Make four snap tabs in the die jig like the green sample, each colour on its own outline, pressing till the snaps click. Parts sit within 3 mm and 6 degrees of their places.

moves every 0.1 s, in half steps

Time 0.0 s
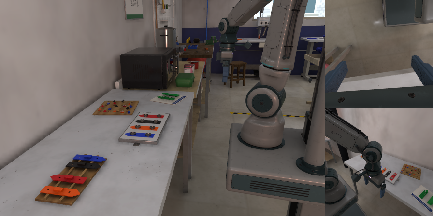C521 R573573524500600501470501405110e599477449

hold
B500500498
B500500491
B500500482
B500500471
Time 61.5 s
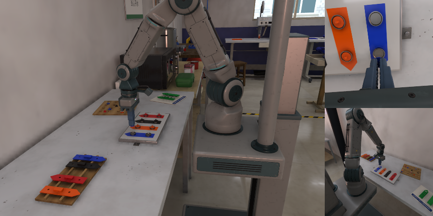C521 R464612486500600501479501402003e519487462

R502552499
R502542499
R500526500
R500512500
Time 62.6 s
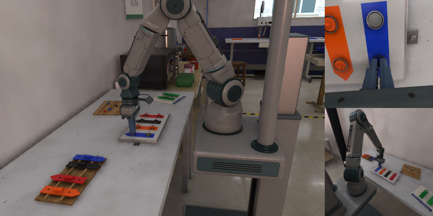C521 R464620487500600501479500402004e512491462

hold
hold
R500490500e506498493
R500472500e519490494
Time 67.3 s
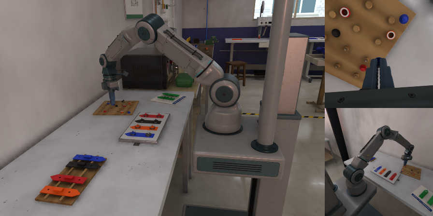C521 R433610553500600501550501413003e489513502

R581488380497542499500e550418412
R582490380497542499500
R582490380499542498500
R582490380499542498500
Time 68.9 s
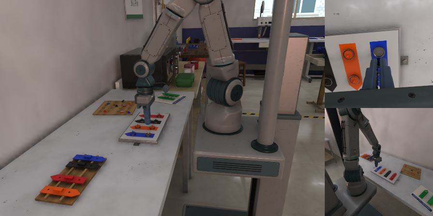C521 R481607483500600500479500402003e535480468

R500502500
R500518500
R500534500e466514480
R498546501
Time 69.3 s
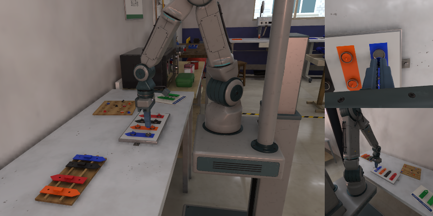C521 R482611483500600500479500402003e531481466

R497550499
R500542500
R501526502
R501510502
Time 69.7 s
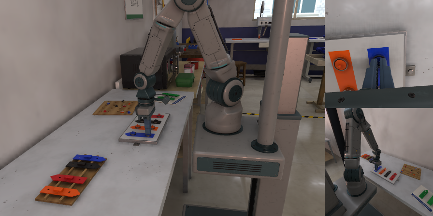C521 R481619483500600500479500402003e522485464

R500504500
R500500500500502500500
hold
hold
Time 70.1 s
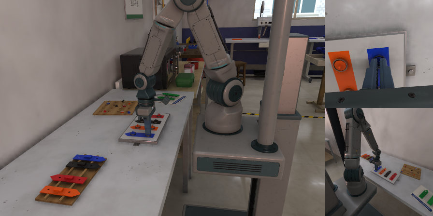C521 R481619483500600500478500402003e522485464

R500500500500500500510
hold
hold
hold
R500496500
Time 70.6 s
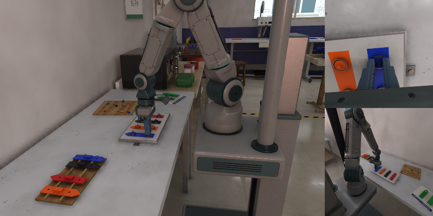C521 R481620483500600500478500402013e522485464

R500482500
R496464495500500500512
R479454474
R457454448
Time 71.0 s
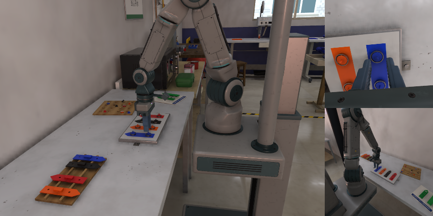C521 R480613481500600500478500402025e528483463

R434468423
R419482408
R412492398e465530436
R412494398e464534435
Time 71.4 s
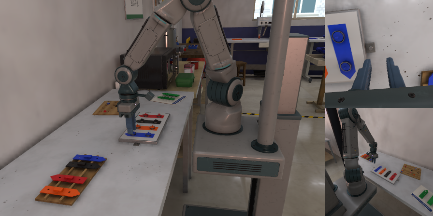C521 R464608463501600500478500402025e525486454

R414492397e462538438
R413492399
R413492399
R413492399
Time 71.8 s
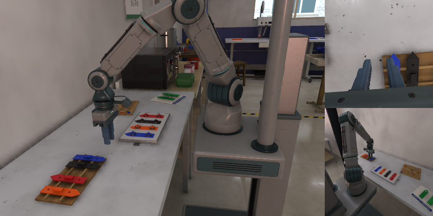C521 R446607441501600500478500402025e516495441

R412494398
R413496399
R418502406
R427506417499500503500e457566459
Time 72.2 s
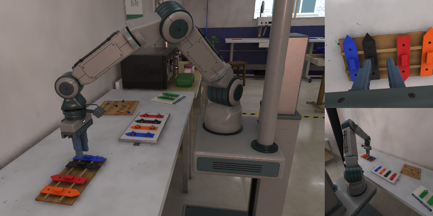C521 R429606420501600500478500402025e506507432

R447508440
R466506460
R482502483
R494500496
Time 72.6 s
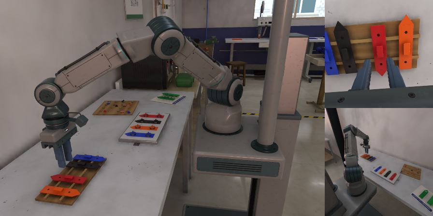C521 R421607410500600500478500402025e501516427

hold
hold
hold
R502518499
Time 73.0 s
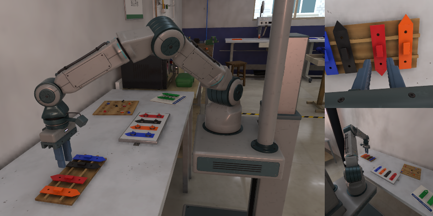C521 R421608410500600500478500402025e501516427

R504538498
R504554498
R503554497
R502542499
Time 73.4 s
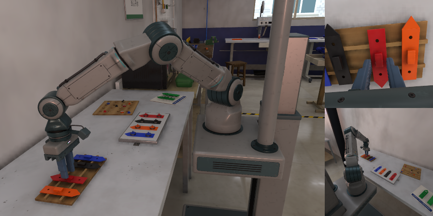C521 R421618410500600500478500402025e499519426

R500526500
R500510500
R502504499
hold
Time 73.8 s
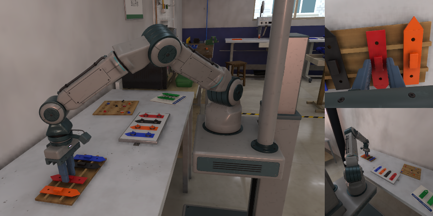C521 R421621410500600500478500402025e498521425

R501500502500498500475
hold
hold
hold
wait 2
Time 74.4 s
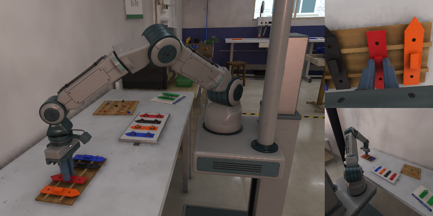C521 R421621410500600500479500402012e498521425

R500480500
R502458506
R517446530
R532450562
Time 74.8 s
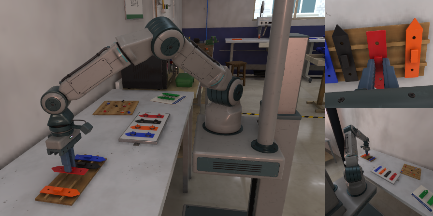C521 R424613414500600500479500402012e501516427

R547466593e537436537
R556484615
R561496622
R562498626
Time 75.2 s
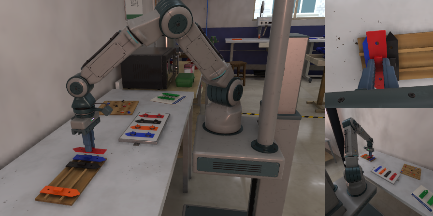C521 R435609437499600499479499402012e508503437

R564498623
R564496623
R564496623e526462552
R564496623
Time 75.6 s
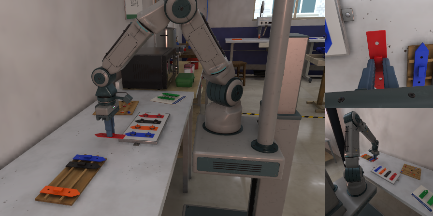C521 R448609463499600500479499402012e513493450

R561498622
R562498624
R562496624
R563496621
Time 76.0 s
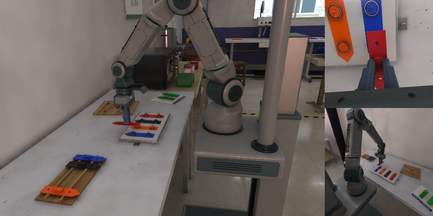C521 R461608489499600500479500402012e518487462

R563496621
R562498624
R562498624e505496548
R560500620e499500546
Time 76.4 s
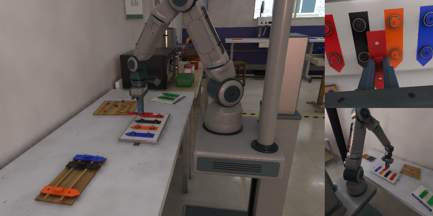C521 R472608512500600500479500402012e520485474

R557504613e494504548
R551510602e487506548
R537510574e487506538
R522506543e492504523
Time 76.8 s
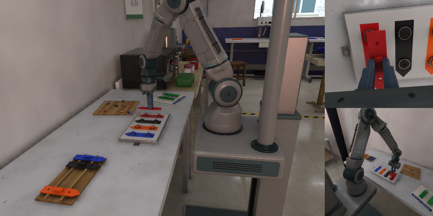C521 R483609534500600500479500402012e518486484

R511504521e496504510
R505502511e498502505
Re498500501
R500500500
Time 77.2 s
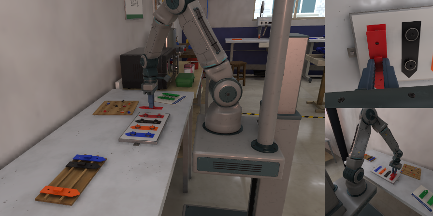C521 R484610536500600500479500402012e517486486

hold
hold
R501516502501500502500
R501532502
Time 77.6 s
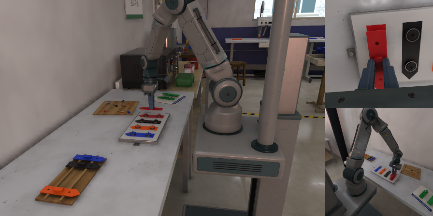C521 R484612536499600500479500402012e517487486

R501538502
R502532499
R502522499
R500516500
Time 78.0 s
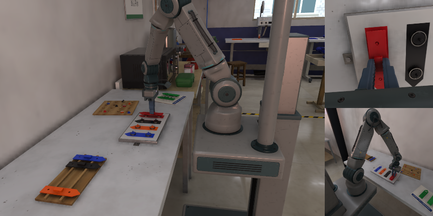C521 R484618536499600501479500402012e512490489

R499510503
hold
hold
hold
hold
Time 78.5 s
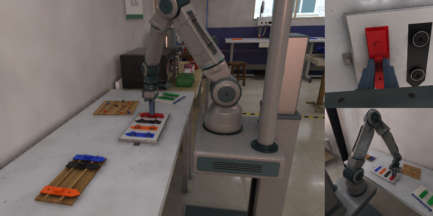C521 R484619536499600500479500402012e511490490

R499500498501500502513
hold
R500500500
hold
R500488500
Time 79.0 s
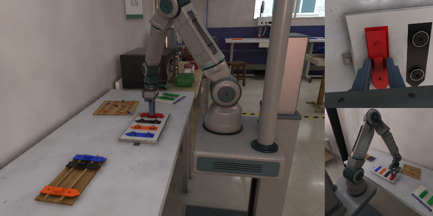C521 R484619536498600501479500402025e512490490

R500470500
R495456489500488500500
R483454468499470498500
R469464446499448498500
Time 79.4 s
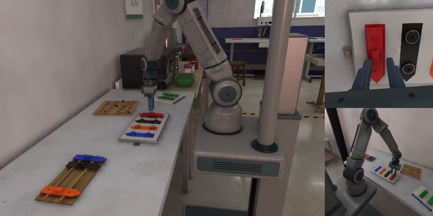C521 R483611533499600500488500401025e518486486

R460478428500432500500
R456490419500422500500
R455494417500420500500e506496474
R453494418500420500500
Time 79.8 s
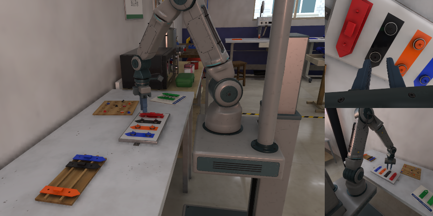C521 R474608517499600500541501409025e522484481

R453494418500420500500
R453494418500420500500
R453496418500420500500
R453496418500420500500
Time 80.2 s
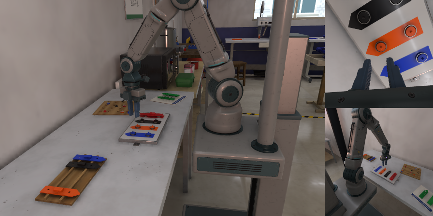C521 R464607500499600500584501446025e521484477

R453496418500422500500
R453496418500422500500
R452496416500420500500
R453496418500420500500
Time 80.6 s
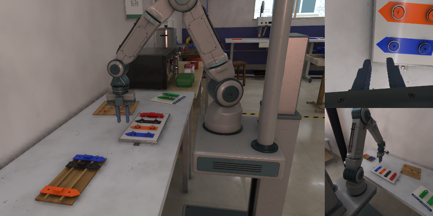C521 R454606482500600500600500501025e518486474

R453498418500420500500
R453498418500422500500e472518479
R455498417500422500500e469520478
R452498416498420501500e469520482
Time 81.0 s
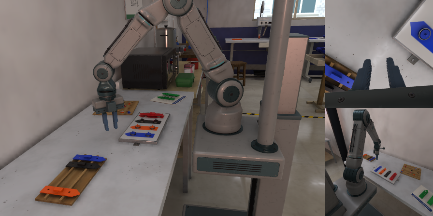C521 R445605465500600501583500556025e512490470

R453498418498420501500
R453500418499420498500
R453500418500420500500
R452504416500434500500
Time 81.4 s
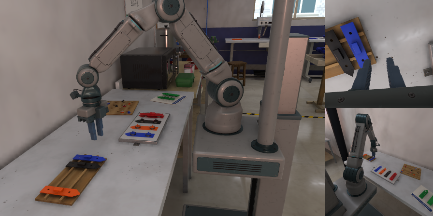C521 R435605447500600500538499592025e504495467

R450508410498460501500
R456510419498482501500
R467508440
R482504466
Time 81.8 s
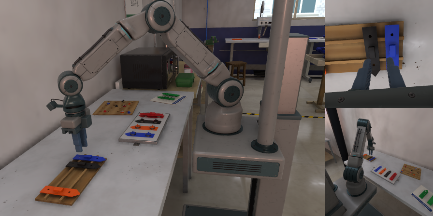C521 R426607431500600500519500598025e496503461

R490502487500500500500
hold
hold
hold
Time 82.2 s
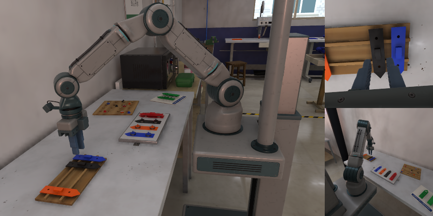C521 R425607429501600500519500598025e495504460

hold
R502518499
R504538498e493512488
R506554498
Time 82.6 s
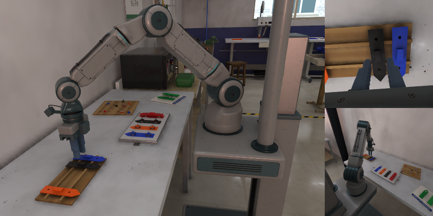C521 R425612429500600500519500598025e494506459

R505556496
R502544499
R500526500
R500510500
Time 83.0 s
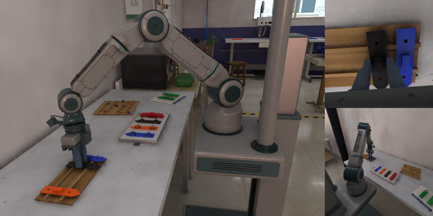C521 R426620428501600500519500598025e491509457

hold
hold
R500500500500500500474
hold
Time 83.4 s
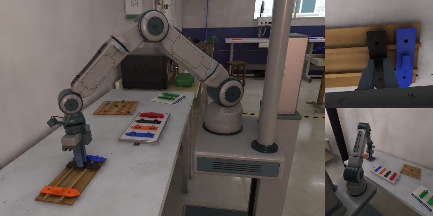C521 R426621428501600500520500598013e491509457

hold
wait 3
R500480500
R502458504500502500500
R509446518501518502500
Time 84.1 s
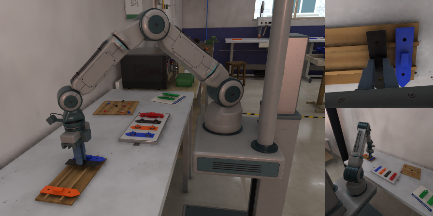C521 R426617429500600500520500598012e492507458

R521450535500538500500
R532466552500560500500
R539484564500574500500
R543494569500580500500
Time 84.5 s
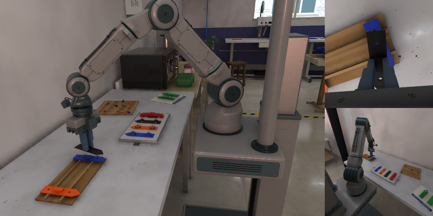C521 R432609438500600500556500583012e500499461

R543494569500580500500e539468506
R542494569500580500500
R542496569500580500500
R542496571502580499500
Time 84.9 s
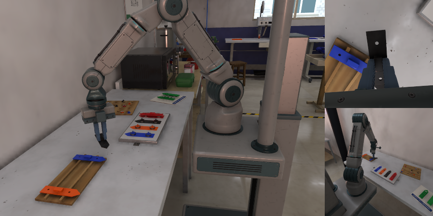C521 R440608451499600500589501545012e508493463

R544496571502580499500
R543496569500580500500
R542496569500580500500
R543498569500580500500
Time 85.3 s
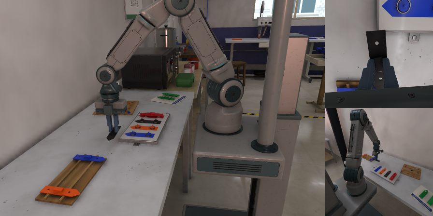C521 R449608468499600500598501481012e514489466

R543498567500580500500e523486503
R543498569500580500500
R542498569499580498500
R542500571499580498500
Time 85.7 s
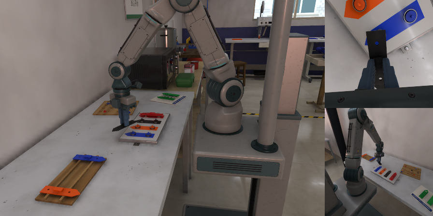C521 R458607482499600500571500430012e519486468

R542500569500580500500
R543500569502580499500
R543500569500580500500
R542502569500580500500
